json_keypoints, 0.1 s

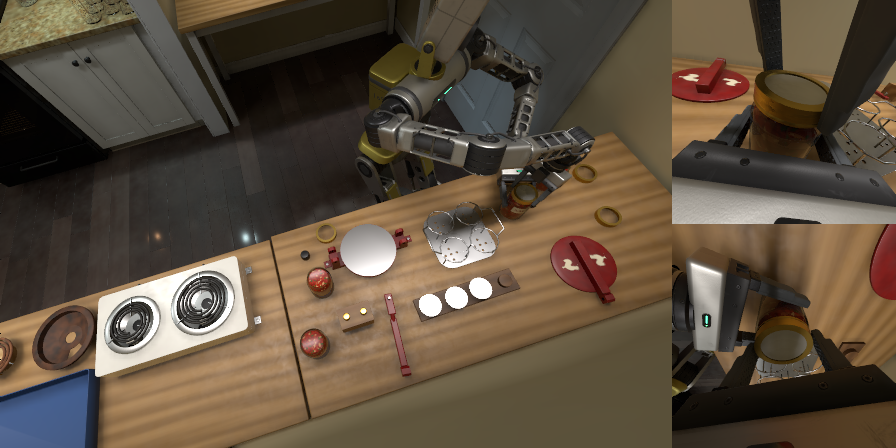R 470 -7 122, -7 -29 -96, 97 -24 0, 74. L 476 -14 68, 62 -76 -21, -78 -63 0, 77. Base. Camera 451 -752 1030, -36 27 -89, 73 68 -9
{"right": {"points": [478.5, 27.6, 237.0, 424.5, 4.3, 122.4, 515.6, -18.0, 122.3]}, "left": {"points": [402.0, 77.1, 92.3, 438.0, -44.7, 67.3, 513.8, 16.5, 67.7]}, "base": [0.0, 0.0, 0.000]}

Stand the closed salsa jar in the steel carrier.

{"right": {"points": [479.7, 27.8, 236.0, 431.7, 4.1, 121.3, 509.3, -16.7, 121.3]}, "left": {"points": [401.3, 76.0, 91.9, 446.2, -39.6, 66.9, 507.3, 11.7, 66.8]}}
